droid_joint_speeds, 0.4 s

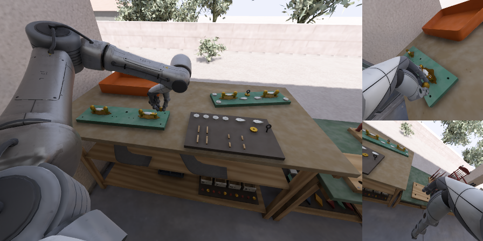R joints 16 136 -14 127 110 -36 35, 501 -452 254, 0 0 -100, 100 0 0, 104, tips 9 -10 133, 25 112 135, 7 113 135, -11 113 131. L joints 97 74 -99 117 87 -105 157, 576 407 101, -1 0 -100, 15 -99 0, 11, tips 16 -36 134, 27 -64 136, 7 -61 135, -11 -47 60. Torso joints 571. Base. Head 29 39. Camera 129 42 482, 68 38 -63, 49 -87 0

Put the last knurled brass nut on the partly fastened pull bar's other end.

[0.01, 0.00, 0.00, 0.00, 0.01, -0.01, -0.01, 0.00, 0.000, 0.000, 0.000, 0.000, 0.000, 0.000, 0.000, 0.000, 0.000, 0.000, 0.000, 0.000, -0.02, -0.02, -0.15, -0.35, 0.18, 0.05, 0.18, 1.00, 0.000, 0.000, 0.000, 0.000, 0.000, 0.000, 0.000, 0.000, 0.000, 0.000, 0.000, 0.000, -0.002, 0.000, 0.000, 0.000, 0.00, 0.00]
